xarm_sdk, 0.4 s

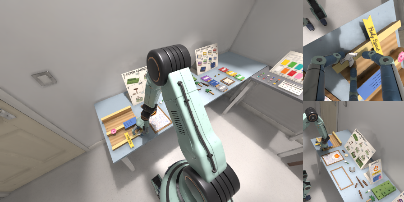R 374 97 25, -3 41 -91, 82 54 22, 50, tips 0 -33 147, 29 16 147, -29 16 147. Base. Camera 40 172 734, 58 -32 -75, -48 -88 0
arm.set_servo_cartesian([374.2, 97.2, 25.4, 166.5, -20.5, 128.2])
arm.set_gripper_position(301)
arm.move_thumb(0.0, -33.4, 146.5)
arm.move_index(28.6, 16.3, 146.6)
arm.move_middle(-28.7, 16.4, 146.6)
base.move(0.0, 0.0, 0.0)

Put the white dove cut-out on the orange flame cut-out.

arm.set_servo_cartesian([368.5, 96.8, 31.3, 166.5, -20.5, 128.2])
arm.move_thumb(0.0, -33.0, 146.4)
arm.move_index(29.3, 16.3, 146.3)
arm.move_middle(-29.2, 16.4, 146.4)
